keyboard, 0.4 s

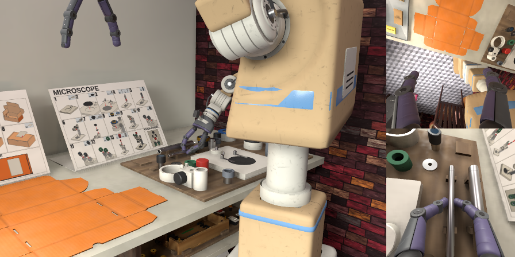R -18 423 1373, -55 75 -37, -68 -14 72, 7, tips 0 -12 146, 0 12 146. L -206 13 805, 0 100 0, 48 0 88, 126, tips 0 75 146, 0 -74 147. Base. Camera 452, 0 24 97, 100 -1 0

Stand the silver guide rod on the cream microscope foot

R> d1 r29 x7
